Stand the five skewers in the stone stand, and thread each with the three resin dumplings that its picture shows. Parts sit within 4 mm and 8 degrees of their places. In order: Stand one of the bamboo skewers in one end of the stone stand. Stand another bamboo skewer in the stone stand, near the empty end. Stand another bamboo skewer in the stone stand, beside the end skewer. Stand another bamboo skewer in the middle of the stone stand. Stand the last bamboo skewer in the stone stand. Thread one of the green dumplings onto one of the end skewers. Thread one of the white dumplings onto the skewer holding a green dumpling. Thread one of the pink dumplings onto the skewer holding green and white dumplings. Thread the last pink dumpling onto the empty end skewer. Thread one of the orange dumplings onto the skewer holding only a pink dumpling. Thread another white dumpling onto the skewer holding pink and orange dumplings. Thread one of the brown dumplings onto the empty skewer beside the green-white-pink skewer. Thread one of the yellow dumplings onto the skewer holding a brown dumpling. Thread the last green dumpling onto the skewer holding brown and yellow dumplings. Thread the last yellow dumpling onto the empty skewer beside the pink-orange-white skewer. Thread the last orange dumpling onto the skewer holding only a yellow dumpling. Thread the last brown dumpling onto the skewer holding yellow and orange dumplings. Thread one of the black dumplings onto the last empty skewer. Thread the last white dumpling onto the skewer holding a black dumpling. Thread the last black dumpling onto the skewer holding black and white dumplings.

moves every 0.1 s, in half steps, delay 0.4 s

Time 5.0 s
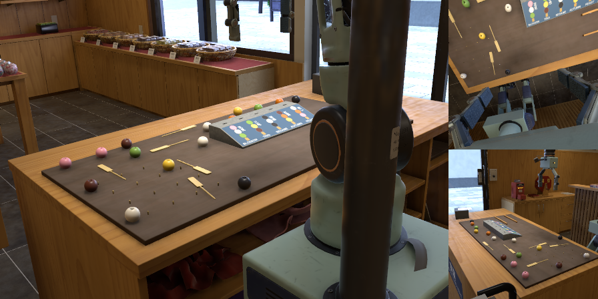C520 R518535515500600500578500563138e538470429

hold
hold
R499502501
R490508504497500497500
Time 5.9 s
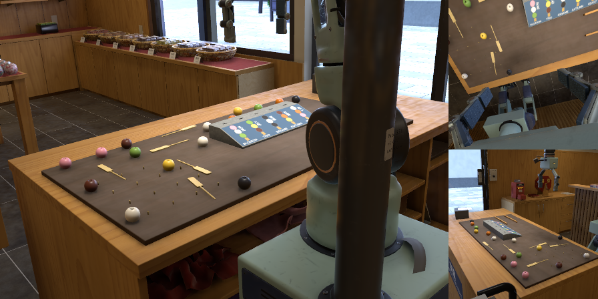C520 R516536515501600499577500563138e536470429

R437570519483498489500
R434576514483498486500
R431582508484498485500
R434584502486498486500
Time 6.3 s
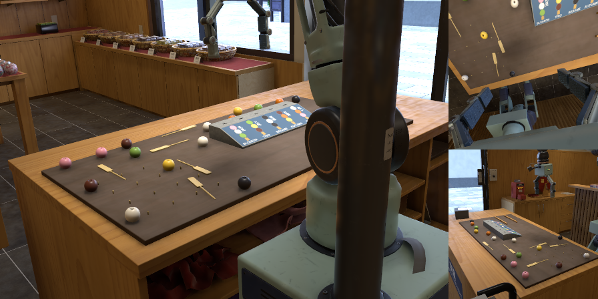C520 R506546520508599489577501564138e530475441

R441580498487498487500
R448574494489498489500
R456566491490498490500
R466554489491498492500
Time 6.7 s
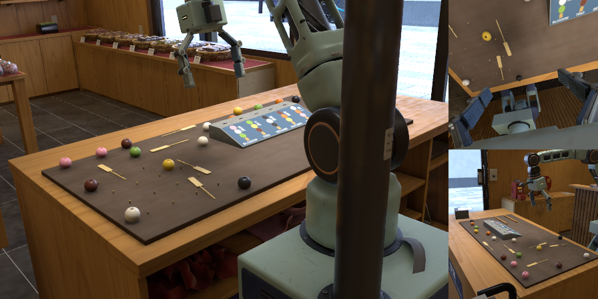C520 R491563522518596477576501565138e518487457

R476538493494498494500
R487522496
R496508499500500500500
hold
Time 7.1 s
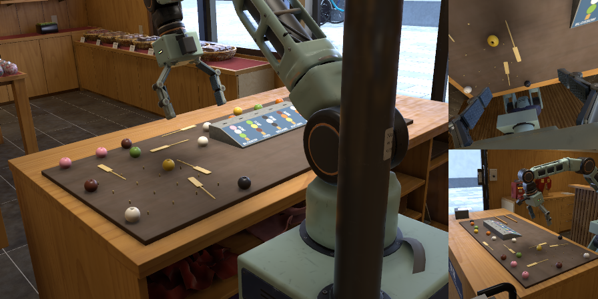C520 R481579520527591468575501566138e506500466

hold
R500510500500500500460
R501520499500500500460
R500532500500500500460
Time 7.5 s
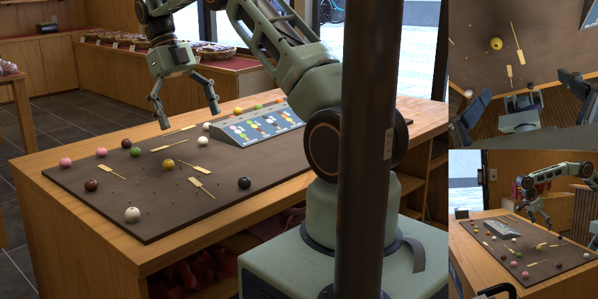C520 R478583520529590467575500567138e503505468

R500536500500500500460
R500540500500500500460
R500540500500500500460e502510510
R500534500500500500460e503508508
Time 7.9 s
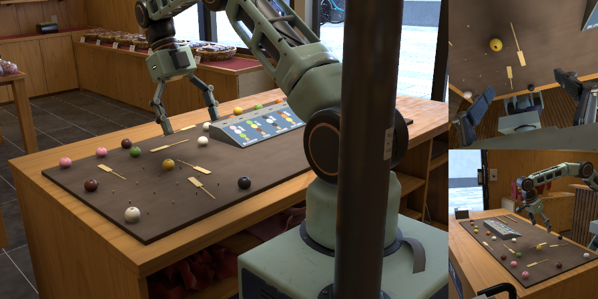C520 R478586519529590467575500567122e503505468

R501526501500500500460e500508506
R500518500501500501470
R499510501
hold
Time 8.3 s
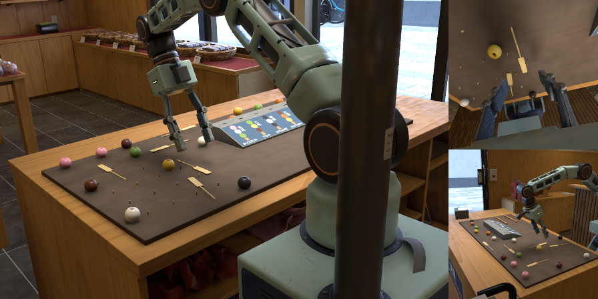C520 R478596519529590467575500567057e502508470

hold
R500500500
hold
hold
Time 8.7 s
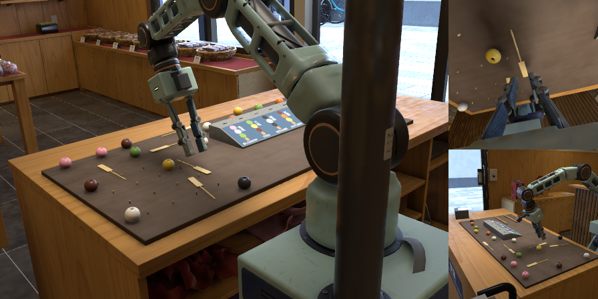C520 R478598520529590467575500567027e502508471

R501504501
R501508504
R502512507
R500510506
R501510504500502500500
R500510503
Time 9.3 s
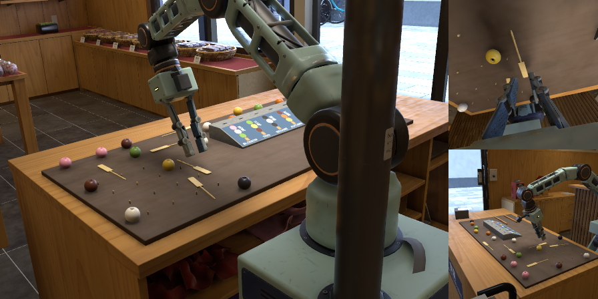C520 R478599520529590467575500567027e502509471

R500512503
R499512501
R501510501
R501510501
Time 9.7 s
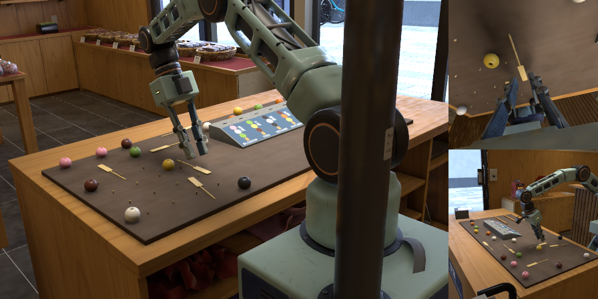C520 R479601521529590467575500566027e502511472

R500512500
R500512500
R500512500
R500512500
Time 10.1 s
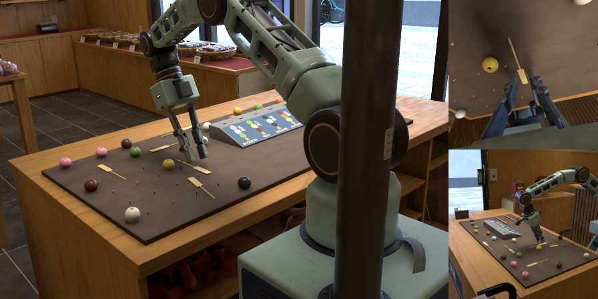C520 R479603521528590467575500566027e502512473

R500512500
R500510500
R500510500
R500512500
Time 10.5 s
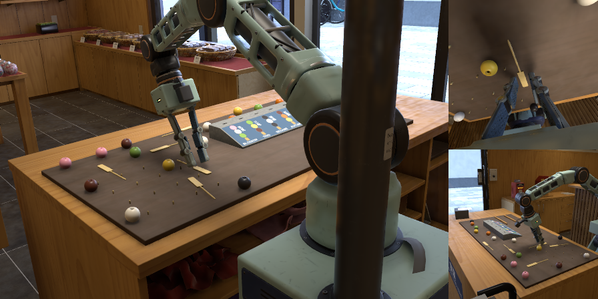C520 R479606521529590467575500566027e502513473

R500500500
hold
hold
hold
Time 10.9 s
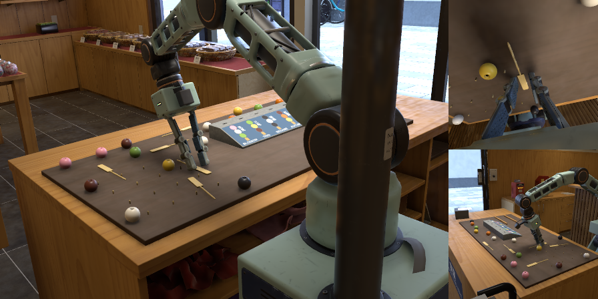C520 R479608521529590467575500566027e501514474

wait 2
R500502500500500500473
R500500500
R501484501501500501500
R506464508506500503500
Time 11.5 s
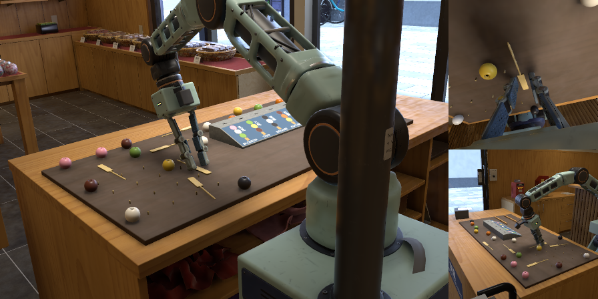C520 R479608521529590467575500566027e501513474

R522452529514500511500
R539456552520500519500
R555466573526500525500
R561480584529500525500
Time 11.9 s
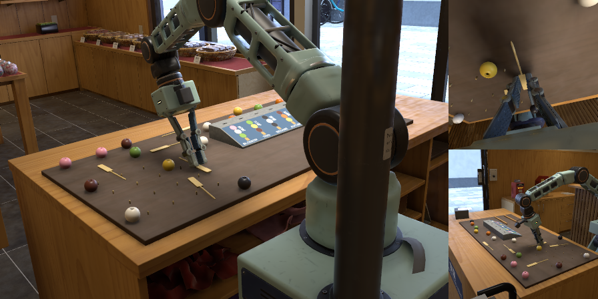C520 R479606522528591468575500566014e502513473

R564486590530500524500
R567488592532500525500
R566488592532500528500
R566484592532500528500
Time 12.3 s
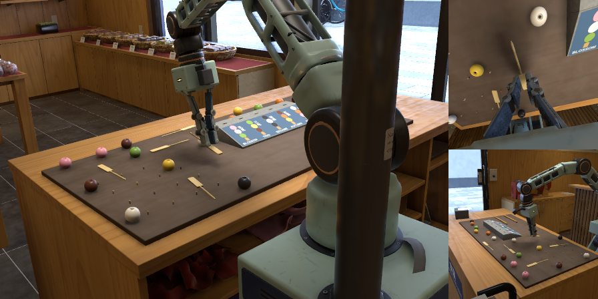C520 R488597534514598483575501566014e511501470

R564478590532500528500
R564476590533500526500
R562474588533500526500
R562472591533500529500
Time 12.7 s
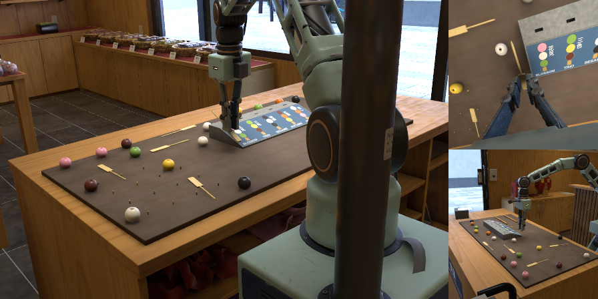C520 R502595554494600506575500566014e525495470

R561474590532498528500
R561478590532500528500
R562482591532500528500
R565486591532500528500
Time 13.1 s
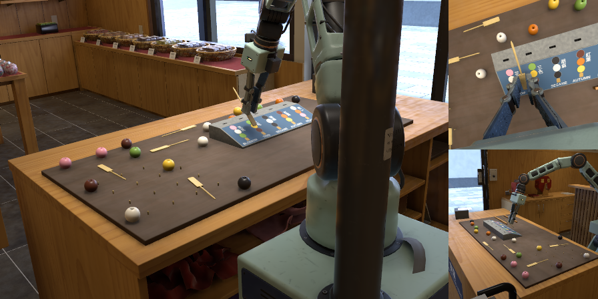C520 R516589574475592529575500566014e541494471

R564492592532500528500
R564498592532500528500
R559506585532500528500
R551516574530500526500
